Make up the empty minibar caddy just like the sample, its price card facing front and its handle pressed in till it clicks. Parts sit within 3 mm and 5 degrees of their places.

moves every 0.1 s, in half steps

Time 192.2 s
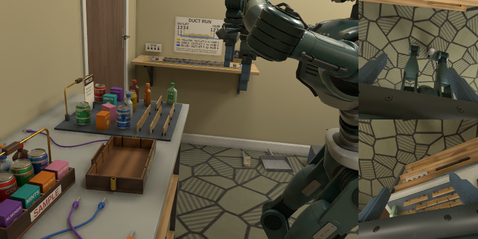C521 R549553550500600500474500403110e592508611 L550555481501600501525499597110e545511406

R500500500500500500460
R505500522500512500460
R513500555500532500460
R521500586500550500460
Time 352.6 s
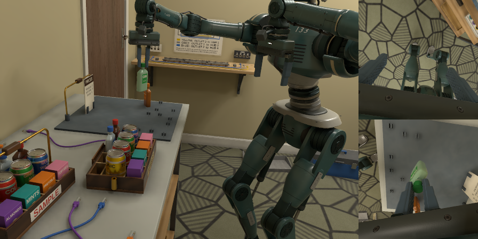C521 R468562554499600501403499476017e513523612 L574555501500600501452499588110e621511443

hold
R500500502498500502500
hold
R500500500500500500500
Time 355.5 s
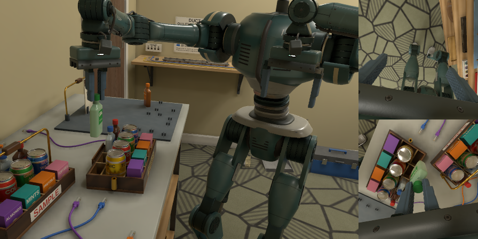C521 R450562444498600500424498435017e465524516 L570555444499600501418499557110e638511413

R505574491
R501576496
R500578500
R500576500
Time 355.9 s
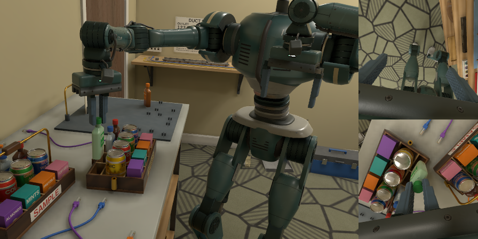C521 R451579442498600501425499434017e465531515 L570555444499600501418499557110e638511413

R500574500
R500570500
R498554500
R500538500
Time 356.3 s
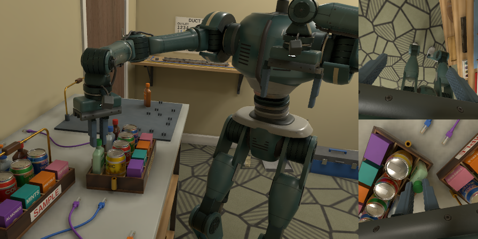C521 R451593442498600501425499434017e466538516 L570555444499600501418499557110e638511413

R500518500
hold
hold
hold
R500502500500500500510
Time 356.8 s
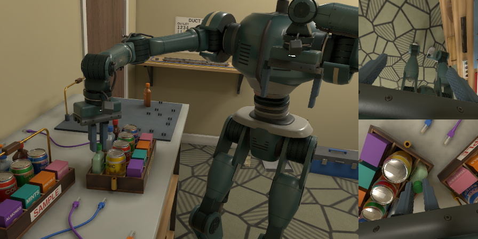C521 R451595443498600501425499434017e466539516 L570555444499600501418499557110e638511413

R500502500500500500509
hold
hold
R500492500
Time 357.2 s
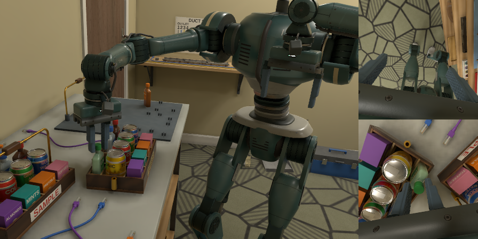C521 R451596443498600501425499434026e466539516 L570555444499600501418499557110e638511413

R500464502
R503434510500502500519
R510434545500514500500
R517456586500528500500
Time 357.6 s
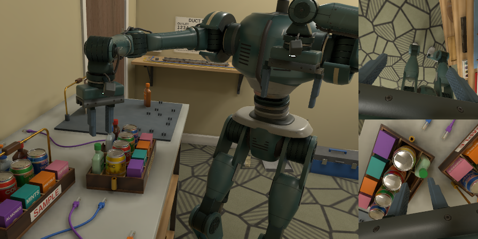C521 R453584448498600501421499439039e463535520 L570555444499600501418499557110e638511413

R521480612500536498500
R526494620500538498500
R526502624500538498500
R527502626500540498500
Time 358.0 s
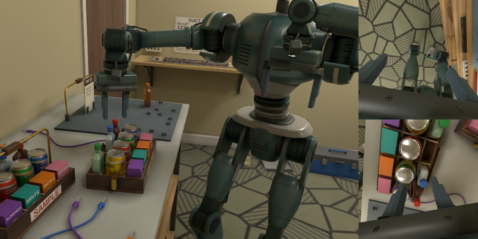C521 R458583473498600500407498462045e456535544 L570555444499600501418499557110e638511413

R526502624499540496500
R526502618501538496500
R523502602502532498500
R519502580502526498500
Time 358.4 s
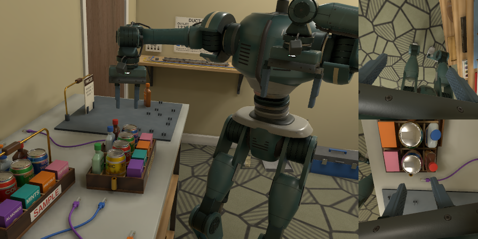C521 R462582494499600500401499484045e457534568 L570555444499600501418499557110e638511413

R510502545500514498500
R504500516
hold
R500500500
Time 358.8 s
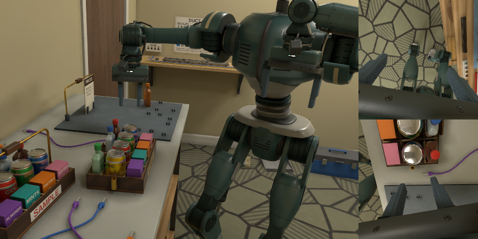C521 R464582499500600500400500490045e458533574 L570555444499600501418499557110e638511413

B499500499
B496497493
B489491482
B481483469
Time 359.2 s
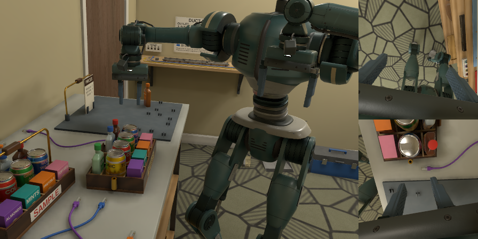C521 R463583507500600500400500494045e459533579 L567555448499600501420499560110e635511414

B473477457
B467473447
B463470439
B460467435
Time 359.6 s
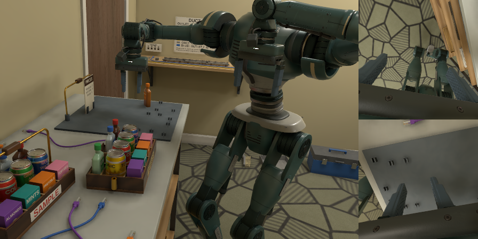C521 R459582545500600500400500510045e467533614 L553555471500600501430499572110e617511425

B459467434
B460468435
B462470439
B467473446
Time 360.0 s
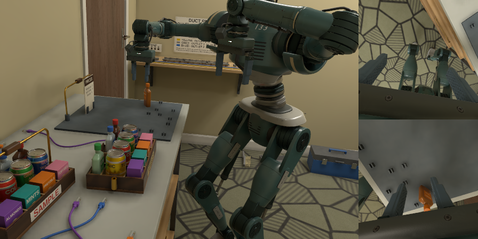C521 R464583590500600500404500528045e484533657 L542555499500600501444499583110e596511443

B473477455
B480483466
B487489479
hold
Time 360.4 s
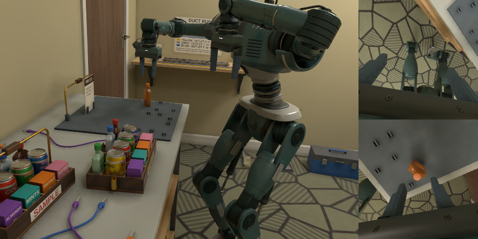C521 R469583610500600499407500536045e497533679 L539554513500600501452499588110e586511454

hold
hold
hold
hold
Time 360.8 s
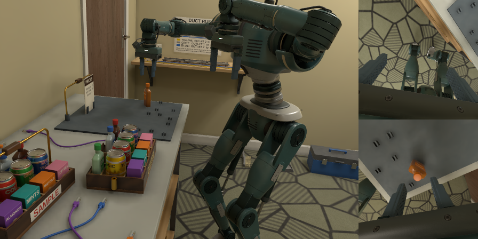C521 R468583610500600500407500536045e497533679 L538555513500600501452499588110e586511454

hold
hold
R502528500502498498494
R502554500
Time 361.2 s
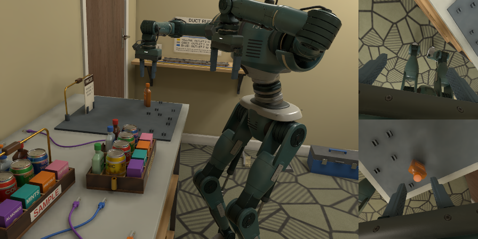C521 R469586610501600501406501535041e497534679 L539555513500600501452499588110e586511455

R502562498
R500550498500500500494
R500528500
hold
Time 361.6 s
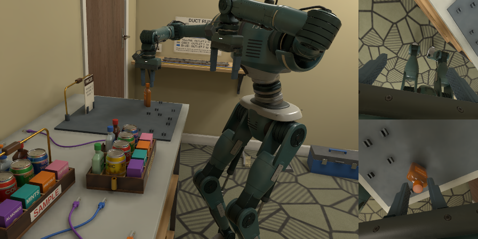C521 R469595610501600501406501535033e497536679 L538555513500600501452499588110e586511455

hold
R500500500500500500494
hold
R500500500500500500494
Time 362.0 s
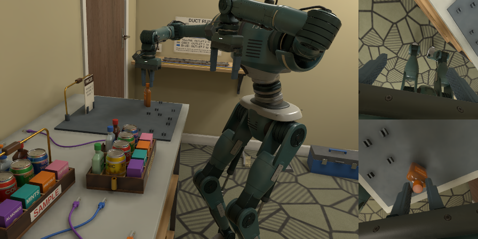C521 R469595610501600501406501535023e497536679 L538555513500600501452499588110e586511455

hold
R500500500500500500494
hold
R500500500500500500494
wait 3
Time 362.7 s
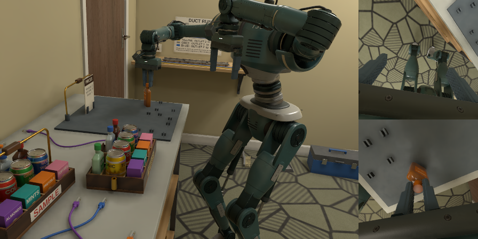C521 R469595610501600501406501535017e497536679 L538555513500600501452499588110e586511455

R500462500
R500422500
R500390498
R497382490500502500500
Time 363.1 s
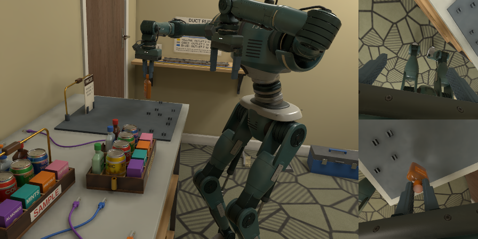C521 R469581610501600501406501535017e496534678 L538555513500600501452499588110e586511455

R487388465500512500500
R478406436500522500500e446478426
R467442405500530500500e439476407
R461472388500534500500e444470394 Le500500500
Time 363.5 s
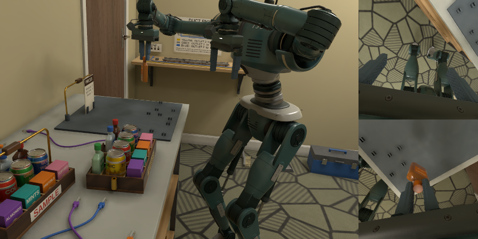C521 R464562598501600500412501548017e487529665 L538555513500600501452499588110e586511455

R458492380500538502500e453462389
R456498379500538502500e463470388
R456500379498540502500e473476385
R456502379498538502500e482484381
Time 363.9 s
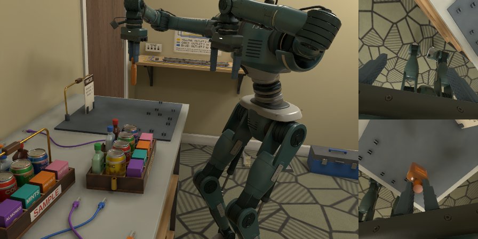C521 R455561573501600501428500570017e478523641 L538555513500600501452499588110e586511455

R456502379499538504500e492488376
R458502380498538502500
R462502396498534502500
R469502419498526502500
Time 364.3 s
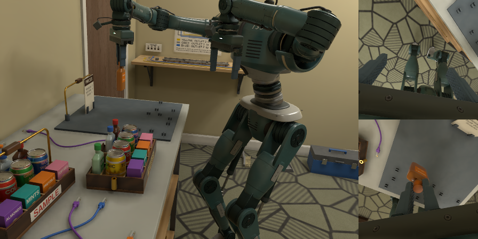C521 R447561549501600501449500586017e478520615 L538555513500600501452499588110e586511455

R482502456498514502500
R492502485
hold
hold
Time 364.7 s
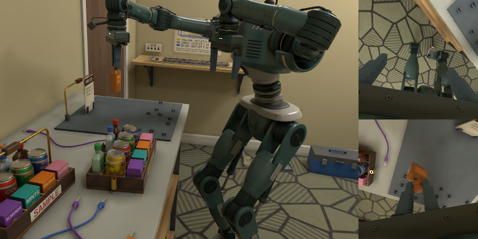C521 R445561543500600500454500589017e480520608 L538555513500600501452499588110e586511455

hold
hold
B502502501
B505506505
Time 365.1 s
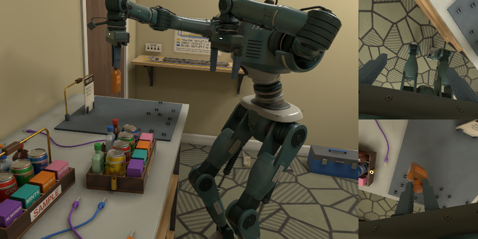C521 R445561543499600500454500589017e480520608 L538554513500600501452499588110e586511454

B510512510
B516519515
B521525519
B525530523
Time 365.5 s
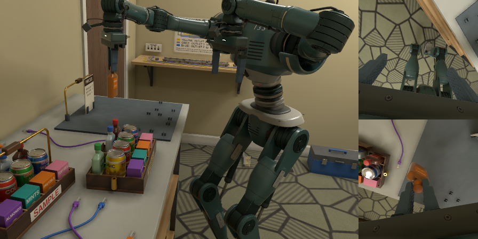C521 R444561525500600500450500586017e477520595 L540555499500600501448499585110e589511445

B528533526
B530536528
B530537529
B530537530
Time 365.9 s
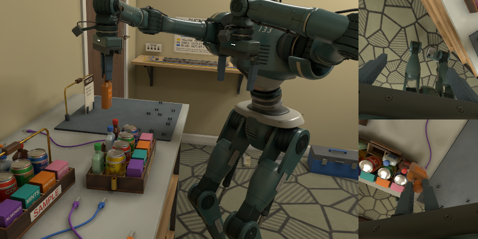C521 R446561494500600500443500582017e473520567 L543555476500600501441499581110e596511427

B529536529
B528534526
B524529523
B520524519
